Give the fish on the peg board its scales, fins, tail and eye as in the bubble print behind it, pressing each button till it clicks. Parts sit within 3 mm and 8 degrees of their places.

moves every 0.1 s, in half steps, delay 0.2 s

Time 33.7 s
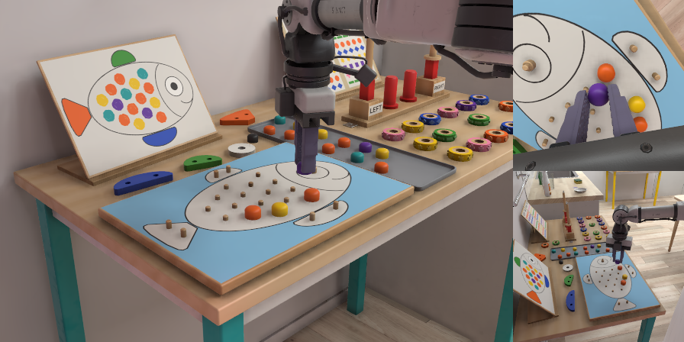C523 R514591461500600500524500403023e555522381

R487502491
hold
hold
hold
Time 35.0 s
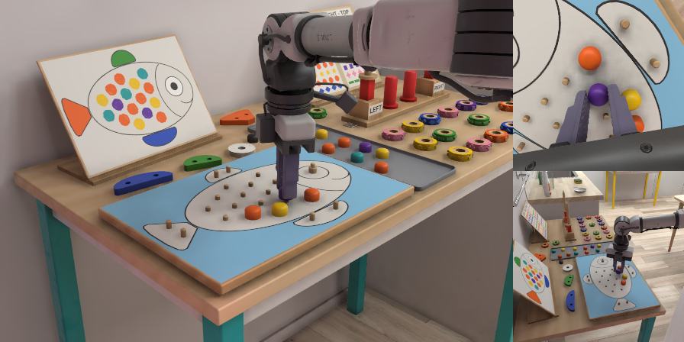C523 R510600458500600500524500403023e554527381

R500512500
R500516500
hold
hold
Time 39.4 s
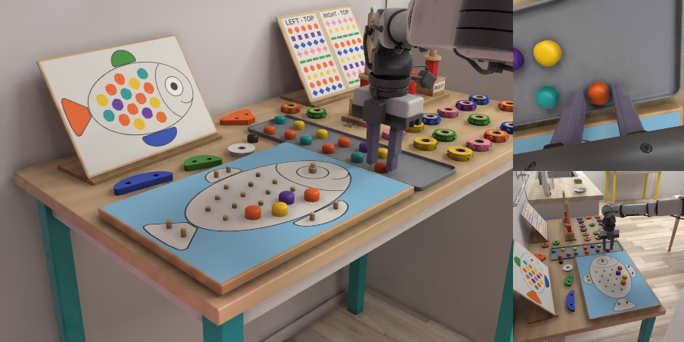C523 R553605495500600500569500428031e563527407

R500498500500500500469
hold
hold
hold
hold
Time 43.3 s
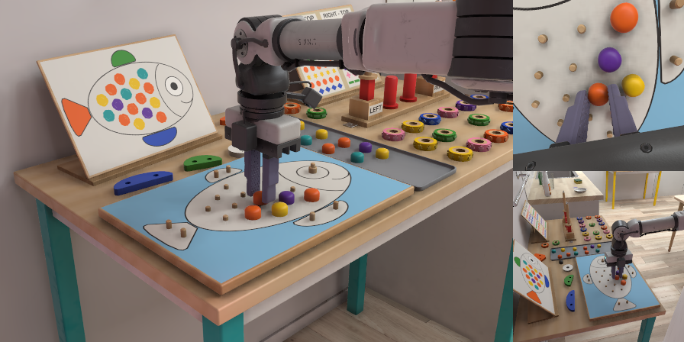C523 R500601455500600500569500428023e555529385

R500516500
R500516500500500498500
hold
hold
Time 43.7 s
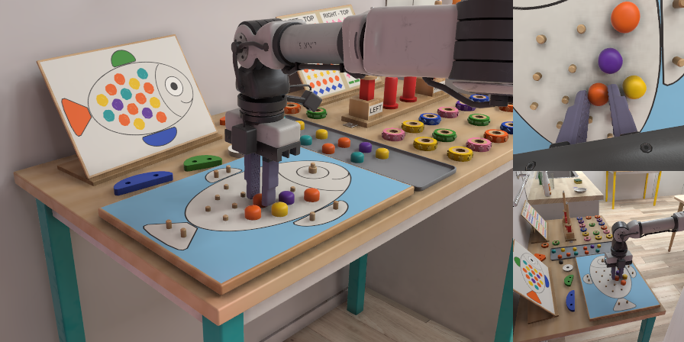C523 R500601456499600500569501428023e555529386

R498502500
hold
hold
hold
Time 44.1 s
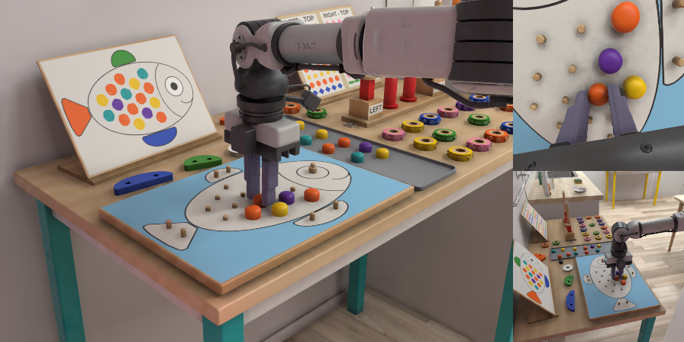C523 R500601456500600500569500428023e555529386

R500500500
hold
hold
hold
R500500500500500500510
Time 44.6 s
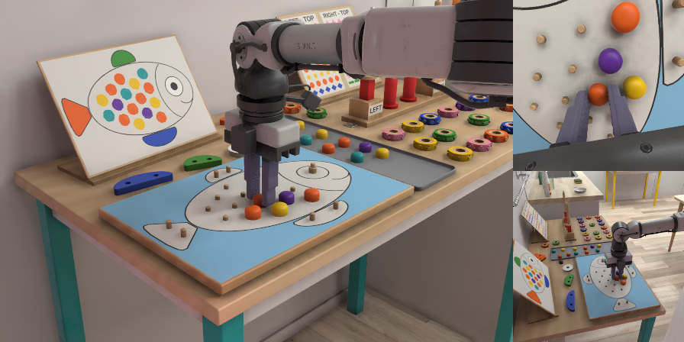C523 R500601456500600500569500428023e555529385

R500500500500500500508
hold
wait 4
R500484500
R500460502
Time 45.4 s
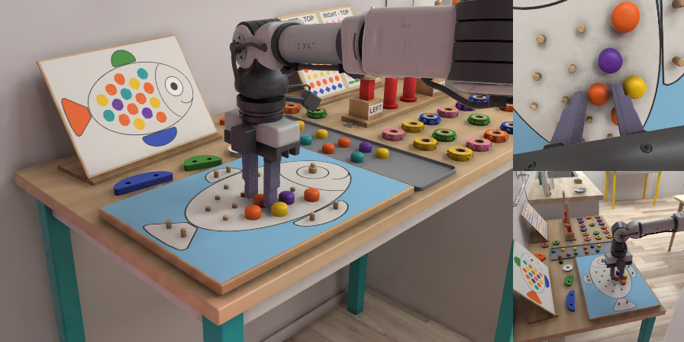C523 R500601455500600500569500428031e555529385

R513454515
R535464533
R557478554
R572486570
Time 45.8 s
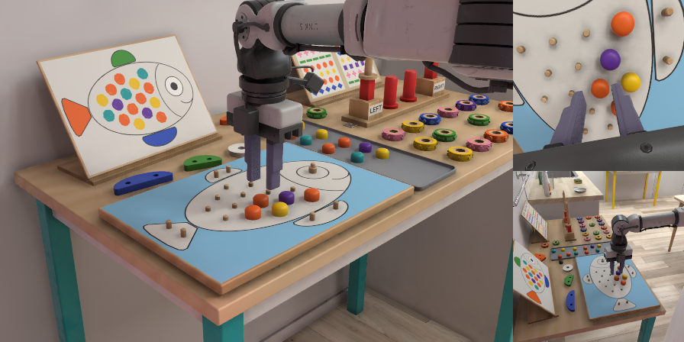C523 R504593459500600500569500428031e556525386

R583492582
R589498589
R594500593
R594500593
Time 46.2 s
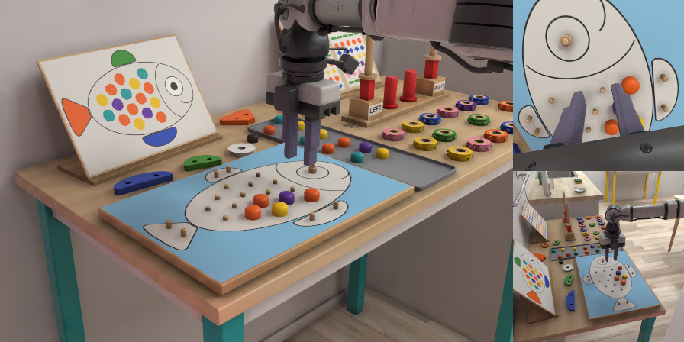C523 R521591476500600500569500428031e558523395

R594500593
R594500593
R587504585
R579508578
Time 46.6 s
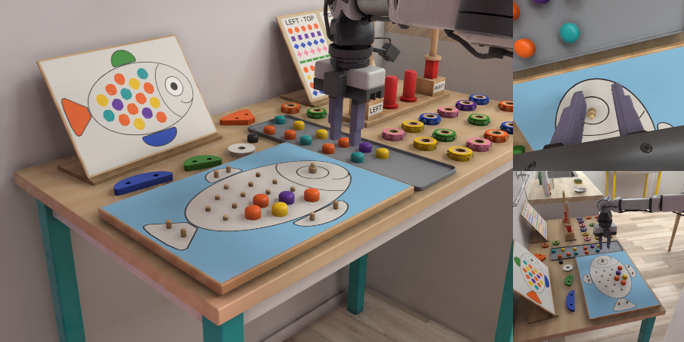C523 R541591496500600500569500428031e565523410

R561514561
R546520546
R526516528
R511508511
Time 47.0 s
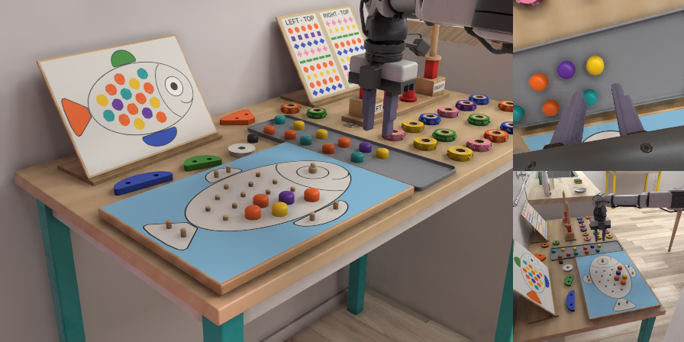C523 R554594510500600500569500428031e574526423

hold
hold
R500520498
R500540498
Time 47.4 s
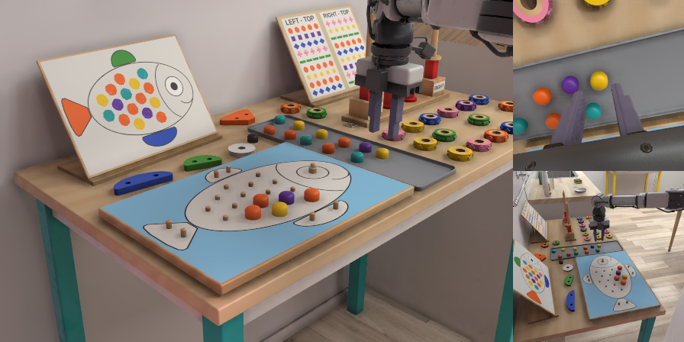C523 R556595512500600500569500428031e575527424

R500542500
R500532500
R500520500
R500512500
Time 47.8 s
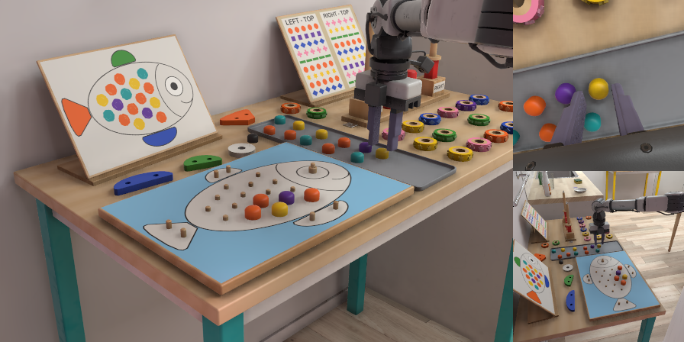C523 R556603511500600500569500428031e575531425

R500506500
hold
hold
R500500500500500500469
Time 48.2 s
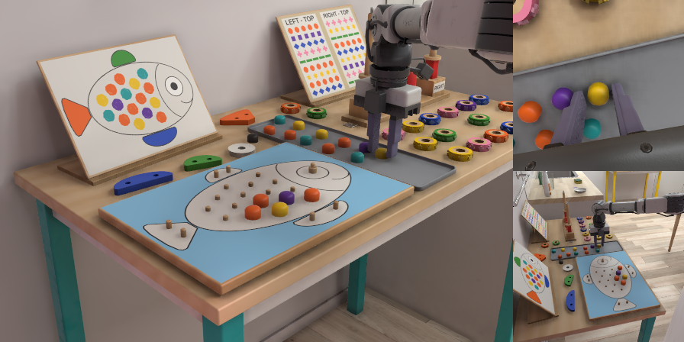C523 R556605511500600500569500428031e575532425

hold
hold
hold
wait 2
R500496500
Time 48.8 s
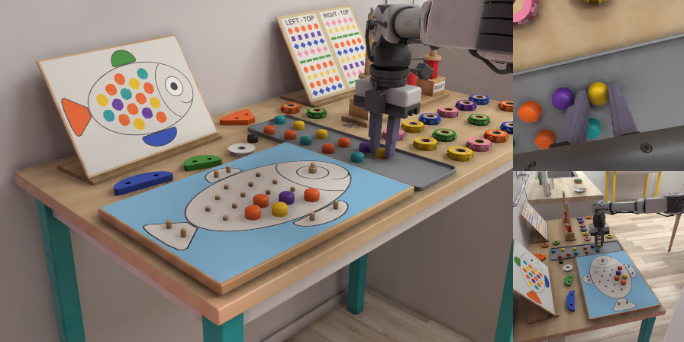C523 R556605511500600500569500428023e575532425

R500478500
R498460498
R480450482
R461452461
R443462442
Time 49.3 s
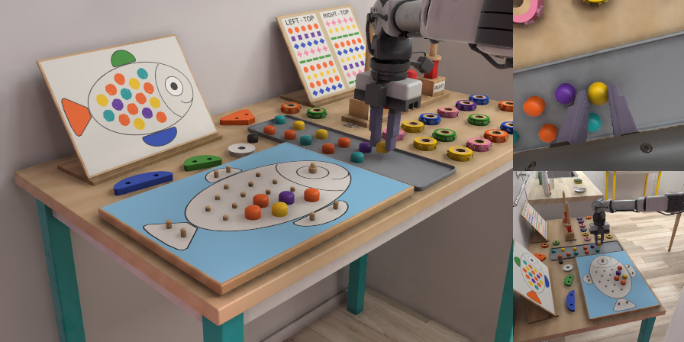C523 R555599511500600500569500428023e574528423

R430472429
R419484418
R415492413
R413498413
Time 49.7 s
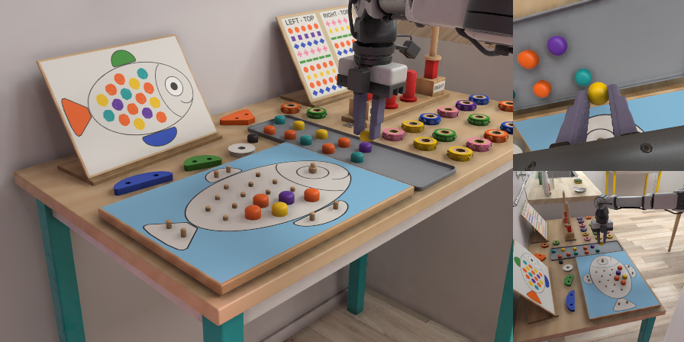C523 R542591498500600500569500428023e565523409

R413500415
R419502420
R430502429
R445504444
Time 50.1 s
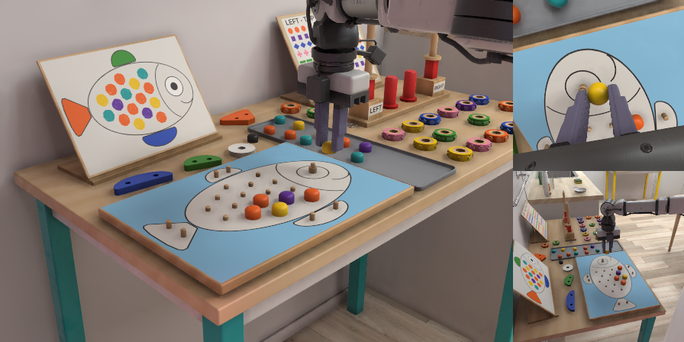C523 R524591479500600500569500428023e558523395

R461506461
R480504480
hold
hold
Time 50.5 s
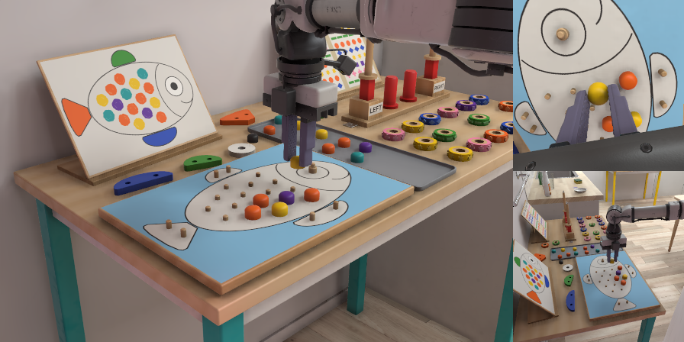C523 R513592468500600500569500428023e556523389

hold
R498518500
R496536500
R496538500
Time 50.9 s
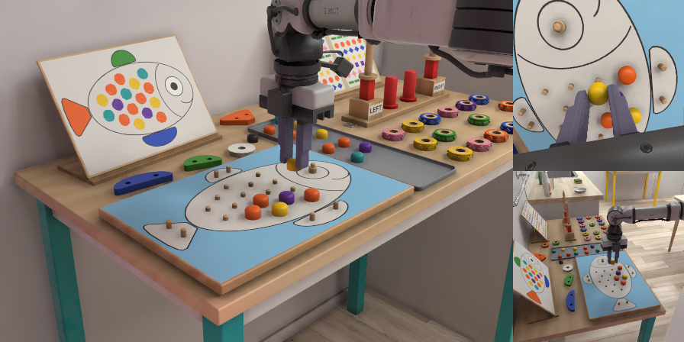C523 R513593468500600500569500428023e556524389

R498526500
R500518500
R500514500
R500512500
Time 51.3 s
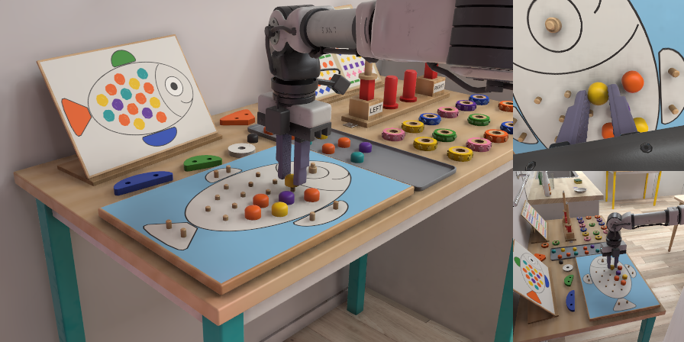C523 R512599468500600500569500428023e557527390

R500512500
R500518500
R500516500
hold
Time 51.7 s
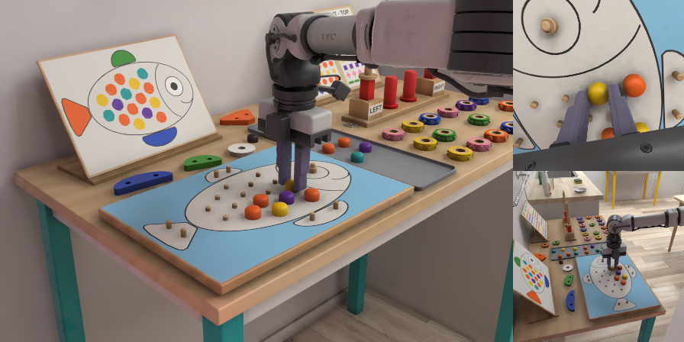C523 R513601467500600500569500428023e557529390

R500514500
hold
hold
R498502500
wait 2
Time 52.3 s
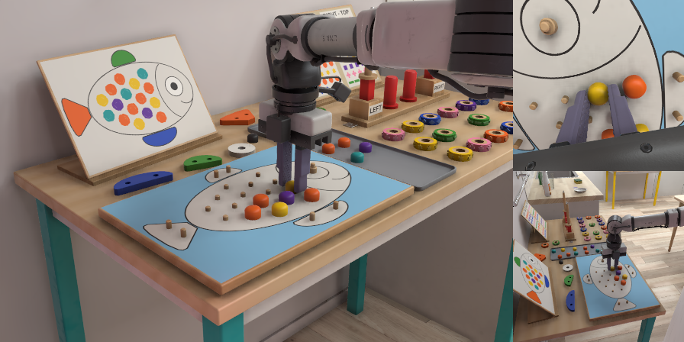C523 R513601467500600500569500428023e557529390

hold
R500500500
hold
hold
hold
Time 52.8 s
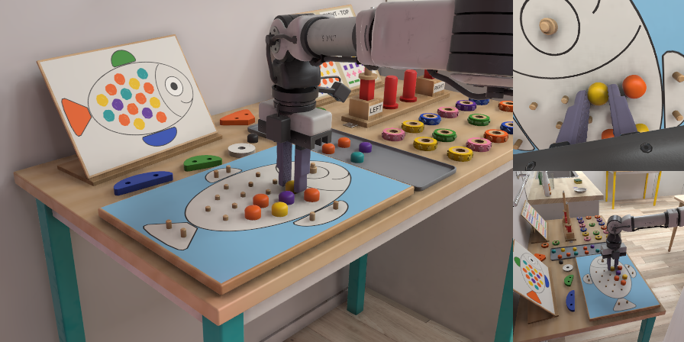C523 R513601467500600500569500428023e556528390

R500500500500500500510
R500500500500500500508
hold
hold
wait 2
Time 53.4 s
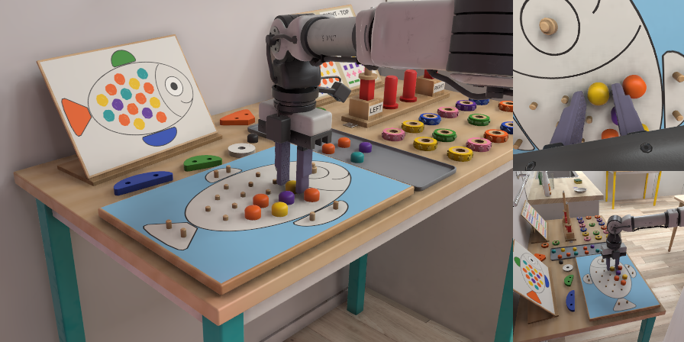C523 R513601467500600500569500428033e556528390

R500494500
R500474500
R502456506
R518456523
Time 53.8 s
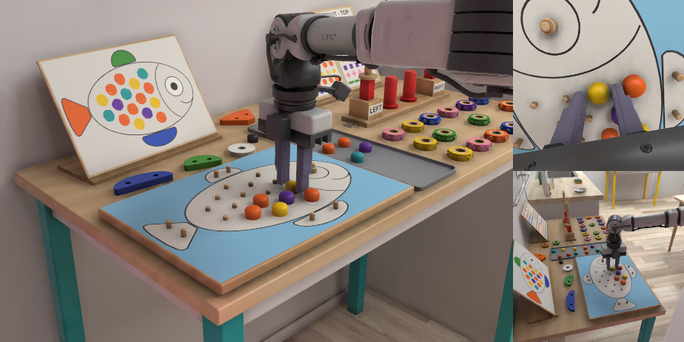C523 R513599467500600500569500428031e556527390

R536470545
R556482570
R567488585
R578494596
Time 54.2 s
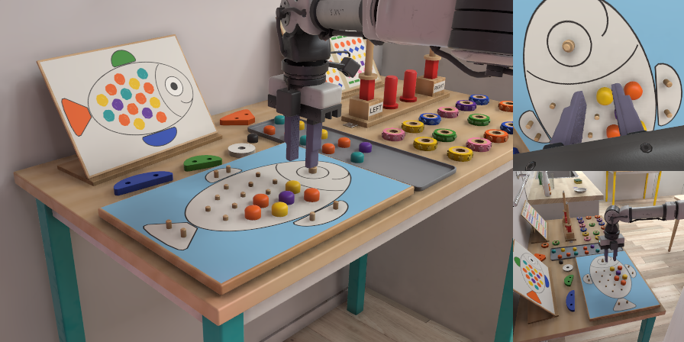C523 R520592477500600500569500428031e558524396

R580500598
R576504592
R563508579
R549518562
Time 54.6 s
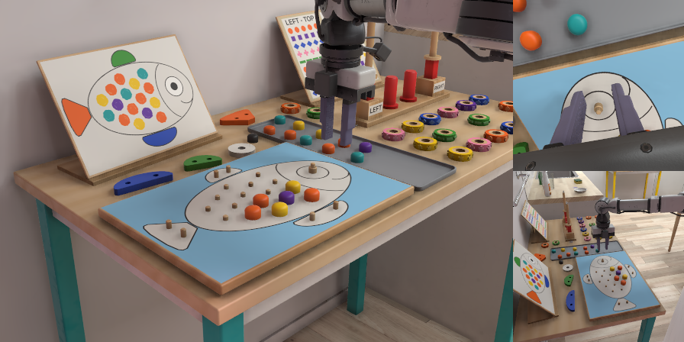C523 R536592497500600500569500428031e567525413

R536522543
R518516523
hold
hold
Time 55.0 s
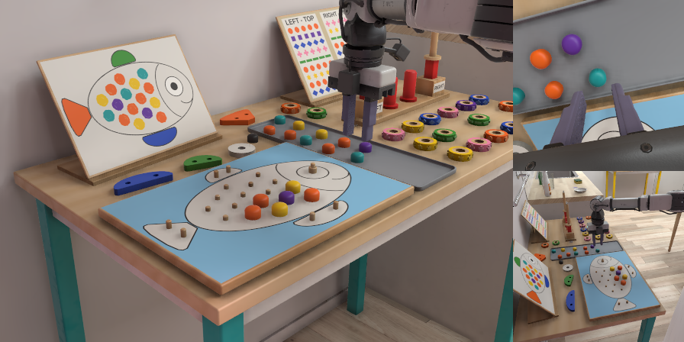C523 R544595507500600500569500428031e573528422

hold
R500520500
R500538498
R500542498
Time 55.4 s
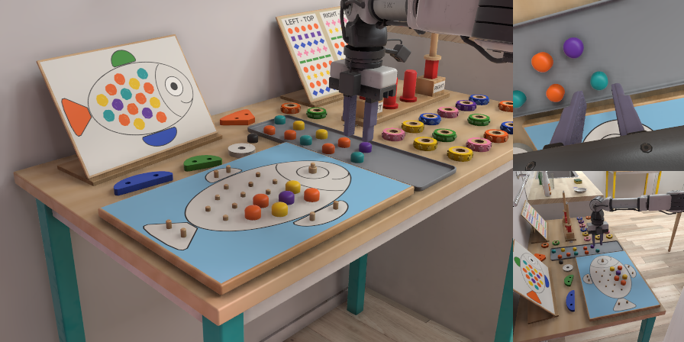C523 R544597507500600500569500428031e573529422

R500532500
R500522500
R500514500
R500506500
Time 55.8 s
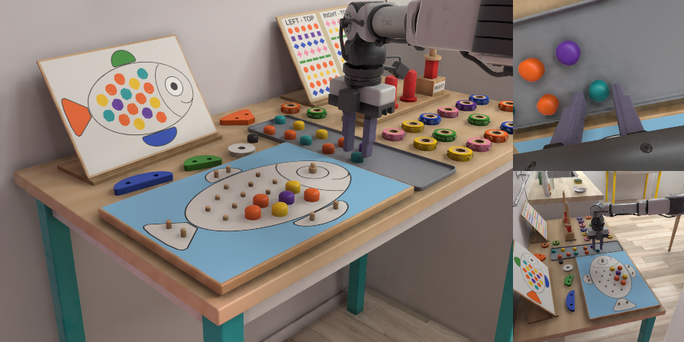C523 R544604507500600500569500428031e574532423

hold
hold
R500500500500500500469
hold
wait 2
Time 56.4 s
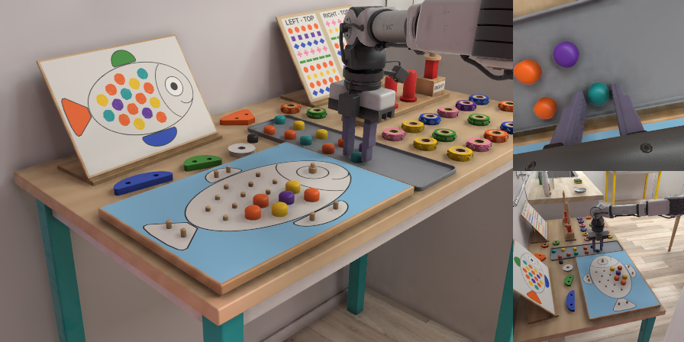C523 R544605507500600500569500428031e574533423

hold
hold
R500496500
R500478500
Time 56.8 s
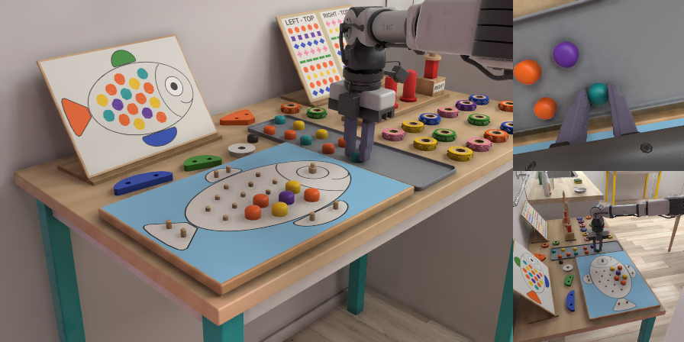C523 R544605507500600500569500428023e574533423

R498458496
R482450481
R465452463
R447460442
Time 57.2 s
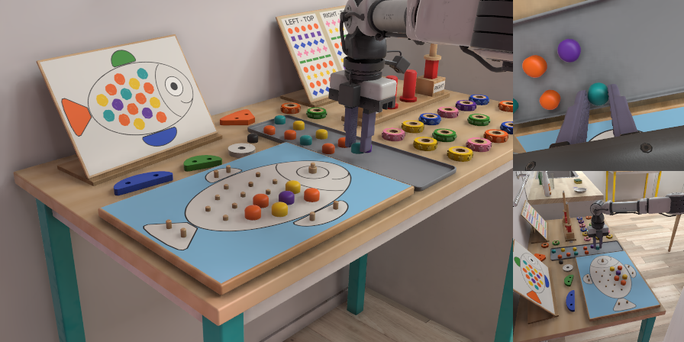C523 R543597505500600500569500428023e572529421

R434472427
R425484418
R423494414
R421498412
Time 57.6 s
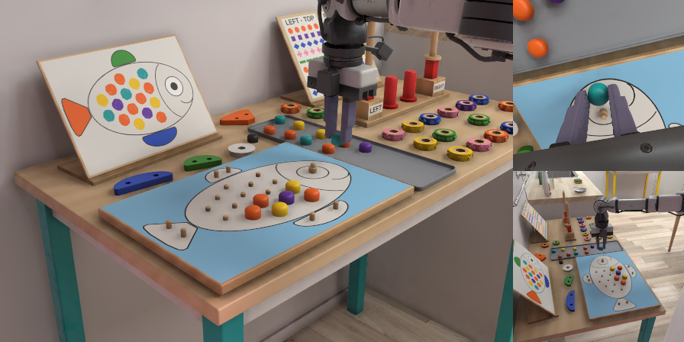C523 R529591490500600500569500428023e564524407

R419500410
R419500410
R421500412
R421500412
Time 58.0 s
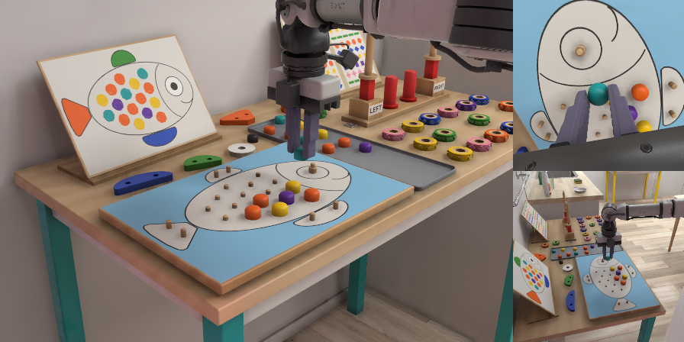C523 R512591471500600501569500428023e558524394

R421502412
R425502420
R434502429
R449504446
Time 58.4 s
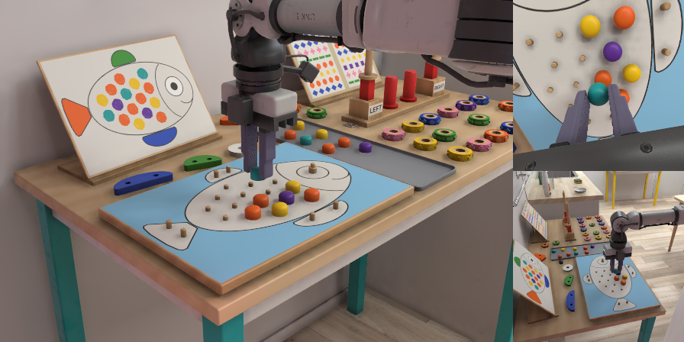C523 R495591452500600501569500428023e555525385

R465506461498500500500
R482504479
hold
R500500498
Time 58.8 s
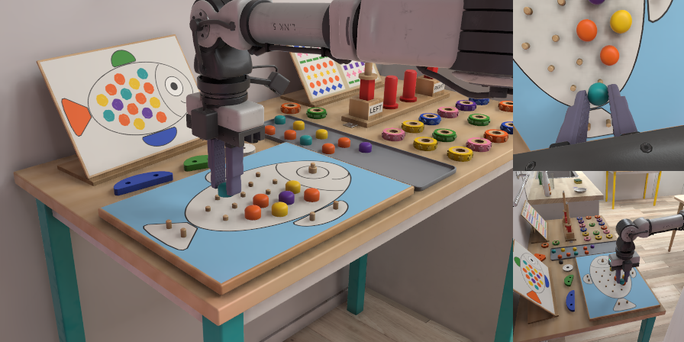C523 R487592444501600500569500428023e555527384

hold
R500502500
R500518502
R500534500
